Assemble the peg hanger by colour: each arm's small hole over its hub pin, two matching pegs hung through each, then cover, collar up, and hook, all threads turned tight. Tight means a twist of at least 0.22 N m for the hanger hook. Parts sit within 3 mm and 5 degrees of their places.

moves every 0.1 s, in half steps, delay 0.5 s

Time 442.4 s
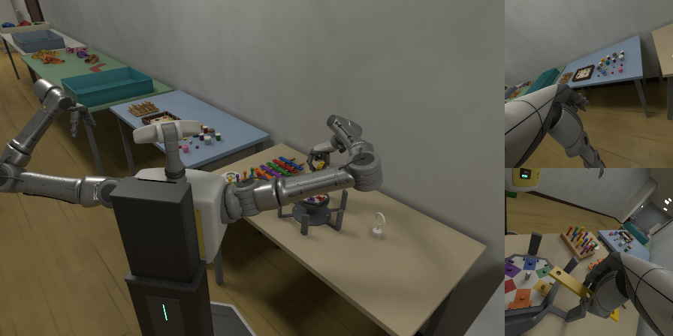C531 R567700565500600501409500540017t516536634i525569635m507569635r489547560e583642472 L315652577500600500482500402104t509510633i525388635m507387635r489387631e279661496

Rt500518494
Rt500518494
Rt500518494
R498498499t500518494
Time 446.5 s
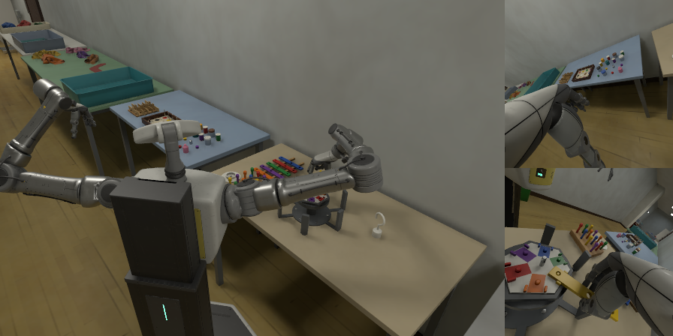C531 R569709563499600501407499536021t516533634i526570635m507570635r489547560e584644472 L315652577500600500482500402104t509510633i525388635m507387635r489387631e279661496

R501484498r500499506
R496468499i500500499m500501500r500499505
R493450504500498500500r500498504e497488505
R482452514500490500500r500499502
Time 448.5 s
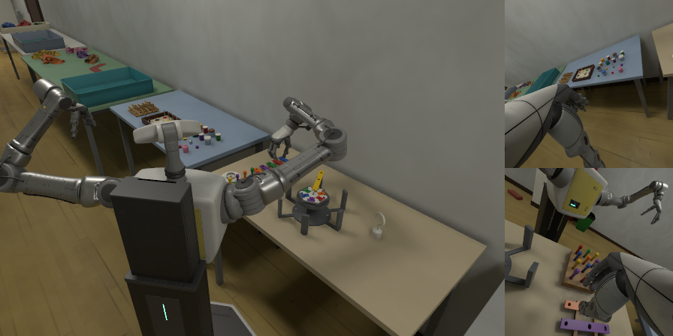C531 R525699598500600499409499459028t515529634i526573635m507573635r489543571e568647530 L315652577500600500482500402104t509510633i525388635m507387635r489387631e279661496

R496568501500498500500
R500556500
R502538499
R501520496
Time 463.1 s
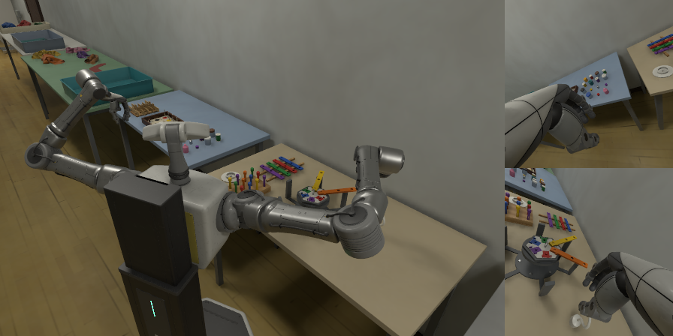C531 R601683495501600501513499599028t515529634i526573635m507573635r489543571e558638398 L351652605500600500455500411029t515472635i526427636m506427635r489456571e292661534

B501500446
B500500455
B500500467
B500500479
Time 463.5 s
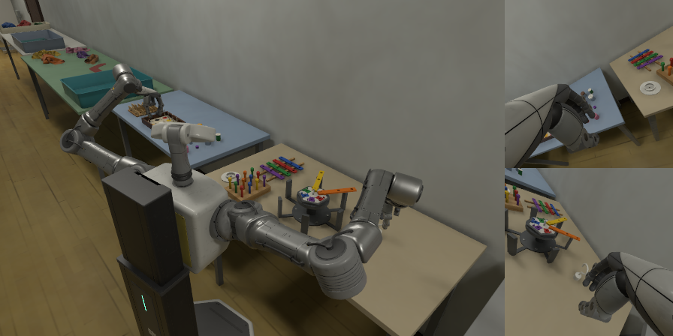C531 R603683456501600501535499594028t515529634i526573635m507573635r489543571e539638371 L385652619500600500436500423029t515472635i526427636m506427635r489456571e311661563

L498500499 B500500491
hold
hold
hold
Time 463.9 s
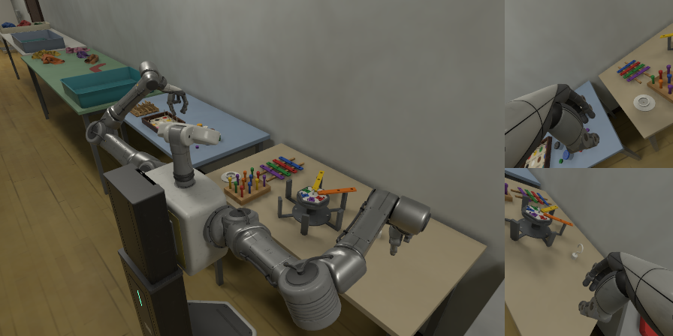C531 R600683429501600501549499587028t515529634i526573635m507573635r489543571e521638354 L409652625500600500425499434029t515472635i526427636m506427635r489456571e330661582

hold
hold
L498500499
L501504504499498498500
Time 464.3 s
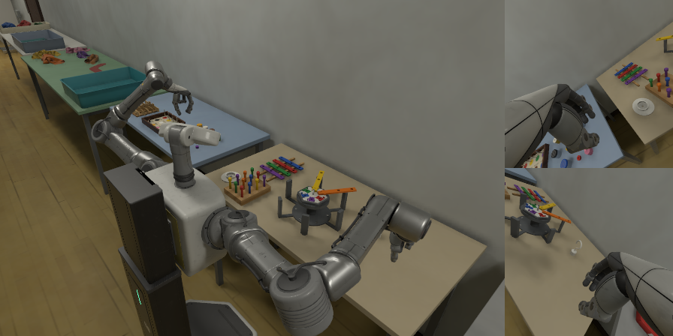C531 R599683425501600501551499586028t515529634i526573635m507573635r489543571e517638350 L413652625500600500423500436029t515472635i526427636m506427635r489456571e334661586

L502508509497498497500e503510505
L503510511495498495500e504516507
L507516514494496492500e504518507
L510520517492496492500e508520510
L513524522492496492500e509528513
L518526526492496492500e512530516
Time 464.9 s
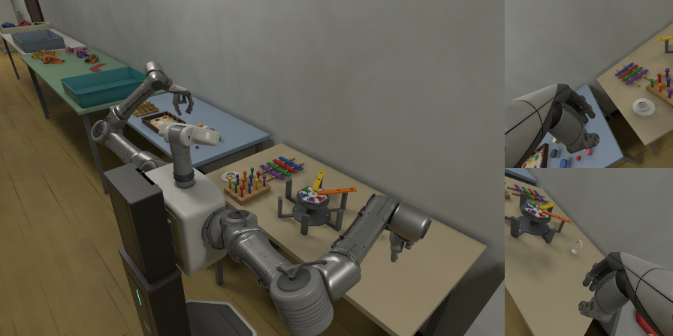C531 R599683425501600500551499586028t515529634i526573635m507573635r489543571e517638351 L414653626501600499424500435029t515472635i526427636m506427635r489456571e334661586

L524530527490496489500e518528519
L530536529487496488500e518536519
L536540528487496488500e524538525
Re498500499 L544540530487496488500e530538527
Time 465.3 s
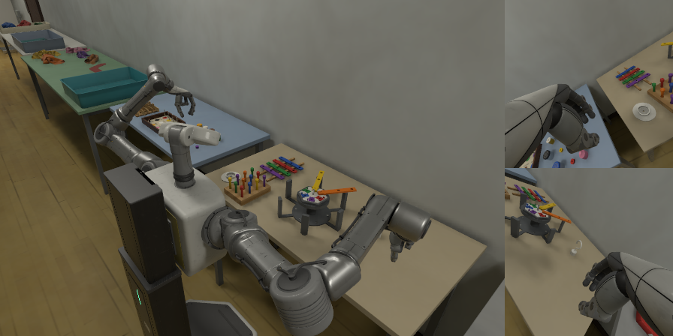C531 R599683425501600500551499586028t515529634i526573635m507573635r489543571e517638351 L416657630506600493425500434029t515472635i526427636m506427635r489456571e335665588

L554542529487496488500e537540531
L565544528487498488500e541536532
L574546526486500490500e547534533
L582546520486500492500e553532535
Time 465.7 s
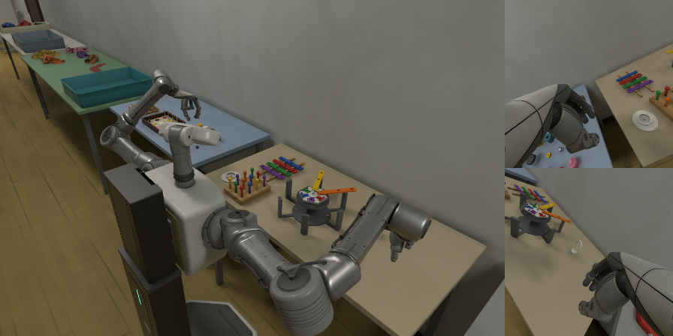C531 R599683425501600500551499586028t515529634i526573635m507573635r489543571e517638350 L423664636514598485427500431029t515472635i526427636m506427635r489456571e339672592

L593546515488502493500e561530537
L603542509488502493500e570526539
L609538504489502495500e575518539
L615536497492504498500e579508538
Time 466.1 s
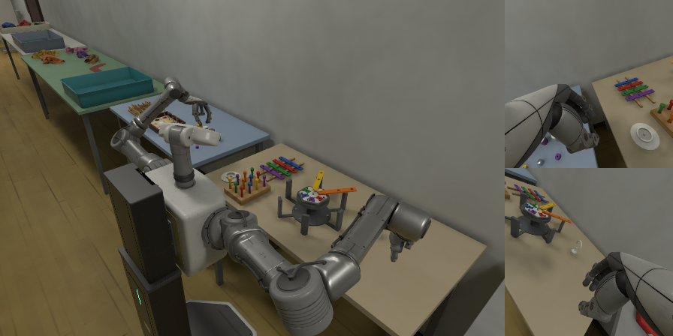C531 R599683425501600500551499586028t515529634i526573635m507573635r489543571e517638351 L436674642522594474428498430029t515472635i526427636m506427635r489456571e347679598

L619530490494506498500e578504533
L621526483496506499500e584492533
L620522476499506502500e583486529
L617516471501506502500e583478524
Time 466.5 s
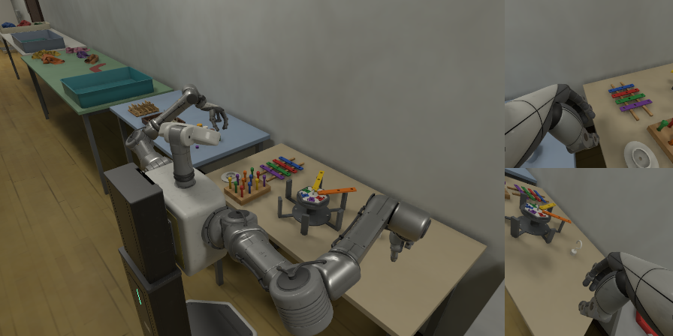C531 R599683425501600500551499586028t515529634i526573635m507573635r489543571e517638350 L457684645525590463427493432029t515472635i526427636m506427635r489456571e360685607

L614512468505506505500e586470521
L606508468507506506500e583462516
Re504504501 L597504470511504505500e575454512
L587500469513504506500e570448508
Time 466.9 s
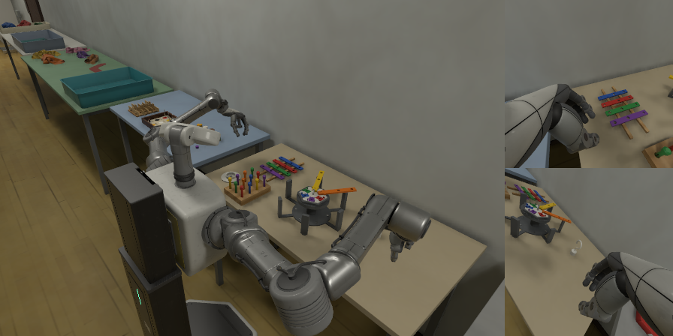C531 R599683425501600500551499586028t515529634i526573635m507573635r489543571e517638350 L484691643522588458424489437029t515472635i526427636m506427635r489456571e378685615

L578496473514502508500e568446502
L570490477517502507500e565442499
Re504506501 L560490483519502507500e559442495
L551486487519500507500e555440490
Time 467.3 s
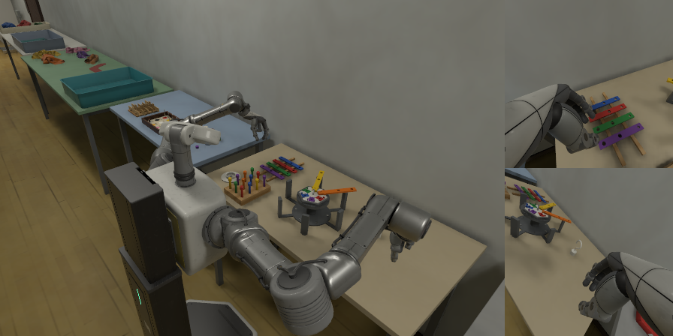C531 R599683425501600500551499586028t515529634i526573635m507573635r489543571e517637350 L508694637515590459421486440029t515472635i526427636m506427635r489456571e398678620

L543482493519500505500e547442488
L536478497520500503500e543442487
L529480500518498503500e537446485
L522480504518498503500e531454485
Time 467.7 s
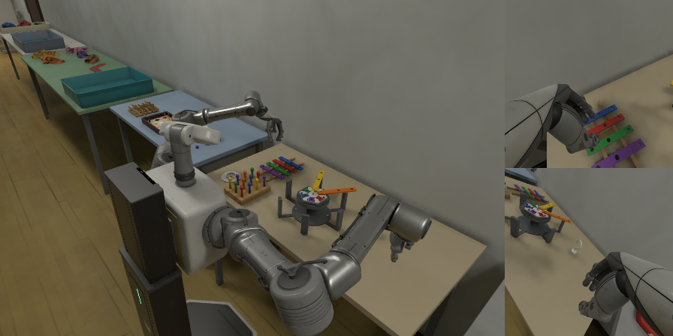C531 R599683425501600500551499586028t515529634i526573635m507573635r489543571e517637350 L525693632508595469420488441029t515472635i526427636m506427635r489456571e413665621

L517478505516498502500e527456484
L512478507514498502500e523462485
L508480508512498501500e518472488
L505482505510498501500e515476490
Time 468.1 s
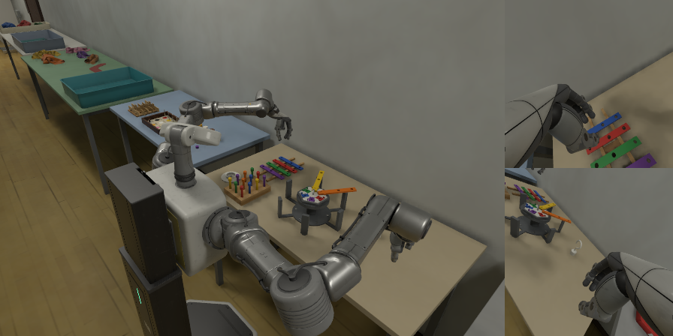C531 R599683425501600501551499586028t515529634i526573635m507573635r489543571e517638350 L535690632503599483421492439029t515472635i526427636m506427635r489456571e423652618

L503486505508498500500e513480491
L501490504506498502500e510490494
Le507498498
hold
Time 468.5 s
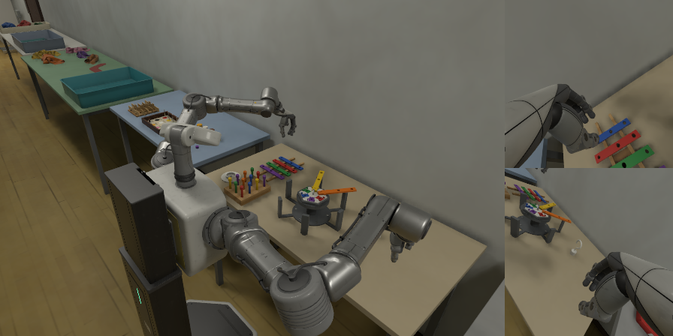C531 R599683425501600501551499586028t515529634i526573635m507573635r489543571e517638350 L539686633501600494422497438029t515472635i526427636m506427635r489456571e428642615

hold
hold
hold
L501506502
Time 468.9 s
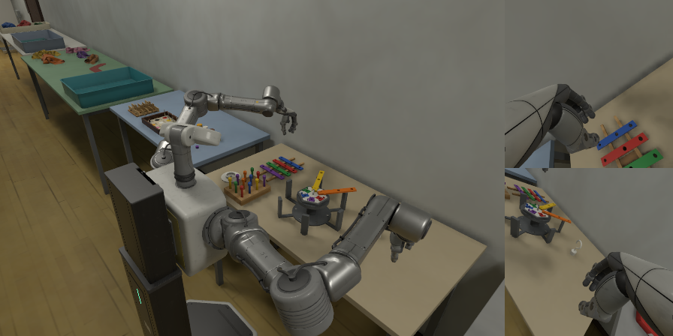C531 R599683425501600501551499586028t515529634i526573635m507573635r489543571e517638350 L540683635500600500423499436029t515472635i526427636m506427635r489456571e430638613

L505518505
L511536511
L515552514501502498500
L517568515e519534505
L514576516e522534504
L511576511
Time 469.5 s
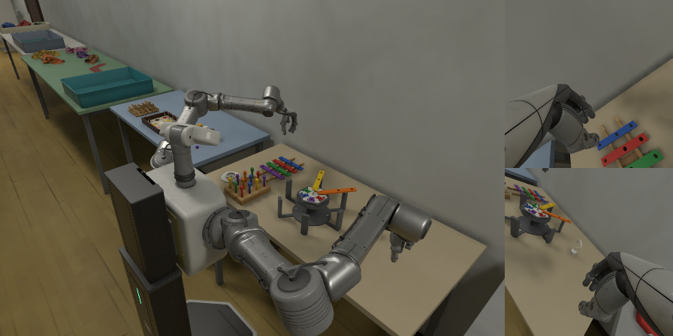C531 R599683425501600501551499586028t515529634i526573635m507573635r489543571e517638350 L540684635500600500423500436029t515472635i526427636m506427635r489456571e431638613

L506574508
L502572507
L501568502
L500564500
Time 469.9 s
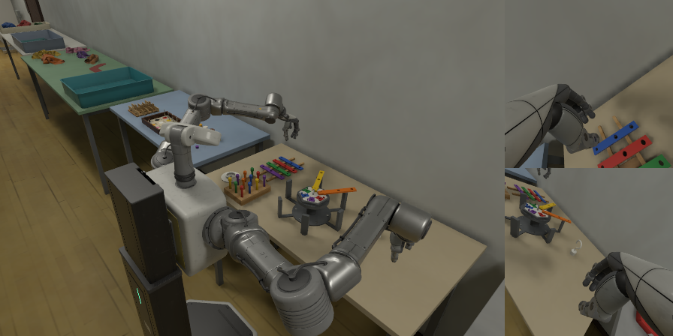C531 R599683425501600501551499586028t515529634i526573635m507573635r489543571e517638350 L544695638500600500422500437029t515472635i526427636m506427635r489456571e434643614

L498558501
L498540501e510520501
L498524499
L498510499
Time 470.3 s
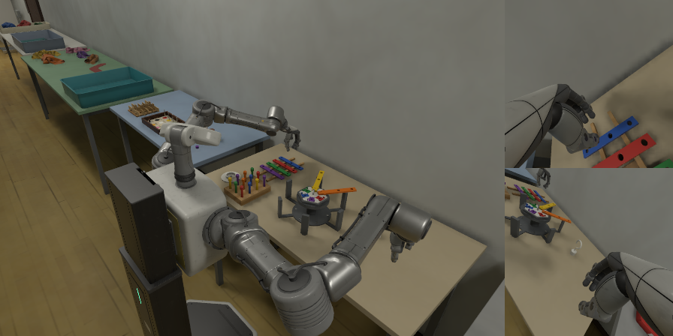C531 R599683425501600501551499586028t515529634i526573635m507573635r489543571e517638350 L546712640500600500422500437029t515472635i526427636m506427635r489456571e437652615

L498502499
hold
hold
hold
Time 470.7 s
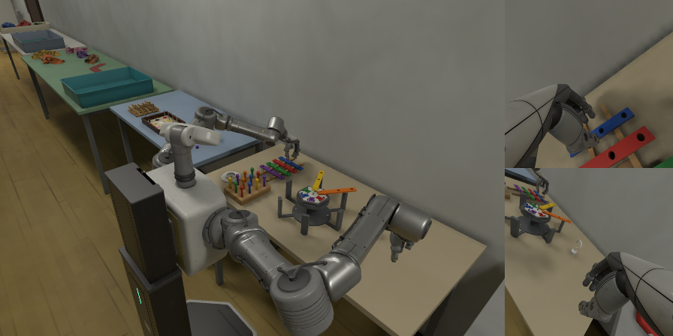C531 R599683425501600501551499586028t515529634i526573635m507573635r489543571e517638350 L547724640500600500422500437029t515472635i526427636m506427635r489456571e438658616

hold
L498498501
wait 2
L496504499
L496510499
L496518499500498500500
L496522499
L496518499
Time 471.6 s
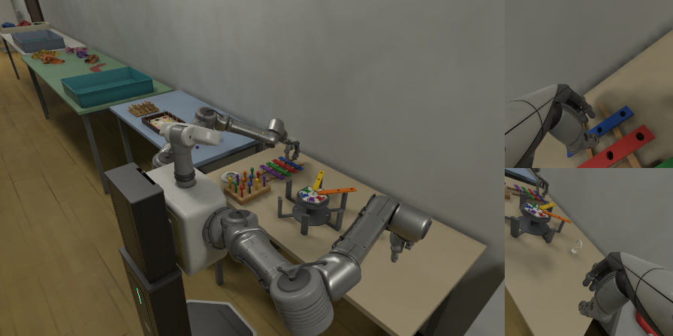C531 R599683425501600501551499586028t515529634i526573635m507573635r489543571e517638350 L547726640500600500422500437029t515472635i526427636m506427635r489456571e438659616

L498512501
L498506501
hold
hold
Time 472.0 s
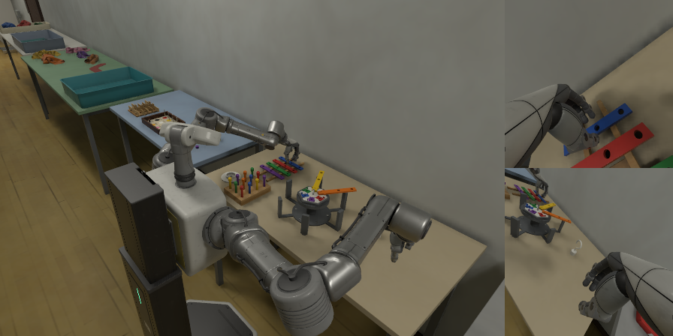C531 R599683425501600501551499586028t515529634i526573635m507573635r489543571e517638350 L546729640500600500423500436029t515472635i526427636m506427635r489456571e438661616

hold
Lt501495500i500505500m500503500
Lt501494500i500506500m500505500
Li500506500m500505500
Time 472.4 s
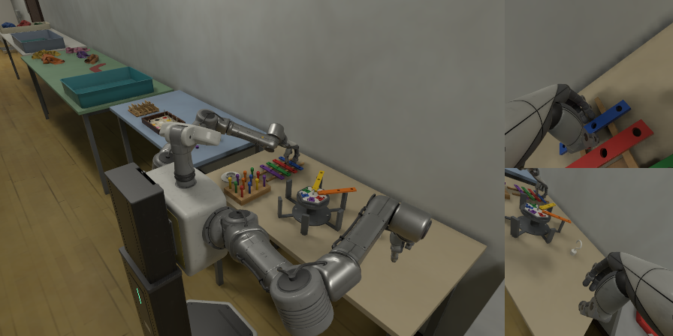C531 R599683425501600501551499586028t515529634i526573635m507573635r489543571e517638350 L546732640500600500423500436029t515472635i526427636m506427635r489456571e439663616

Lt500496499i499503499m500502499
L496492499t501490497i499505498m500503498r500500498
L496482499t501485495i499507497m500505497r500500497
L498460499t501486496i499507498r500500497
L498436499t501484495i498509498m500507498r500500497
L497414495500504500500t501481494i498510497m500508497r500500497e500450494
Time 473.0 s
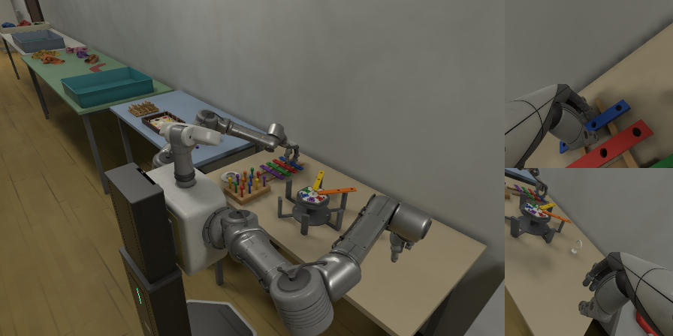C531 R599683425501600501551499586028t515529634i526573635m507573635r489543571e517638350 L546732640500600500423500436020t516468635i526432636m506431636r489456571e439663616

L497398489500506500500t501482494r500500497
L493398473500514500500t501483495r500500497
L490414452500528500500t501484495i499509497m499507498r500499497
L488438430500542500500t501485495m499506498r500499497
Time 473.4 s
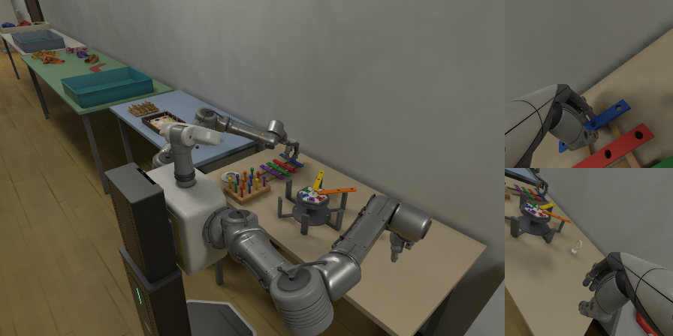C531 R599683425501600501551499586028t515529634i526573635m507573635r489543571e517638350 L546726640500600500423500436017t516465634i526432635m507431634r489456568e438660616

L485466409499552502500t501485496i499508498
L484486396499560502500t501486496m500505498r500499498e481488501
L484496390498564499500t500487496i499507498e485490500
L482500390498564499500t500488497r500499499
